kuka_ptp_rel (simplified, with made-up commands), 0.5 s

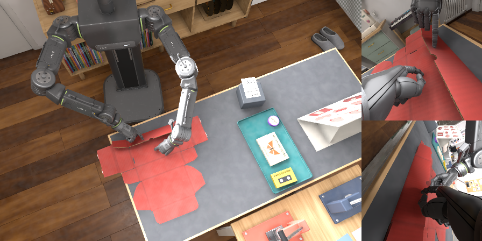R joints 99 22 -115 91 74 -32 -1, 579 8 50, 38 -14 -91, 25 97 -5, 0, tips 27 66 79, 29 97 99, 4 34 54, -8 32 50, -19 31 46. L joints 87 26 -105 46 126 -64 -52, 627 174 18, -20 10 -98, -41 90 17, 0, tips 28 -66 79, 27 -89 103, 5 -34 54, -9 -32 49, -19 -31 46. Torso joints 690. Base. Camera 1043 146 1440, -35 8 -93, 16 99 3

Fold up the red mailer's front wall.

R: PTP_REL {A1 0.63, A2 -0.16, A3 -0.77, A4 -0.13, A5 1.19, A6 0.58, A7 -0.63}
R: SET_index({index_x -1.8, index_y -2.8, index_z 1.5})
L: PTP_REL {A1 0.07, A2 0.01, A3 0.00, A4 0.02, A5 0.01, A6 -0.06, A7 0.04}
L: SET_index({index_x -1.1, index_y 0.5, index_z -0.5})
